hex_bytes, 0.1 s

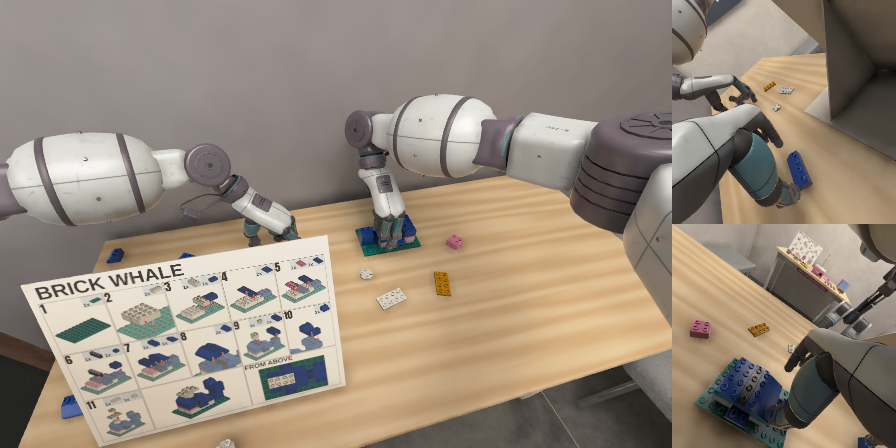R 121 531 484, -1 100 1, 25 2 -97, 44, tips 25 14 154, 22 103 154, 9 54 93. L -144 539 429, 0 100 1, -99 0 12, 46, tips 21 -12 153, 21 -104 154, 9 -55 93. Base. Head 11 46. Camera 594, 0 72 69, 100 0 0

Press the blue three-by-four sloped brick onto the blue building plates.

800800800800800800A417E97F58048008008008008008008008008008008008009BF800800800800800800800800800800800800800800
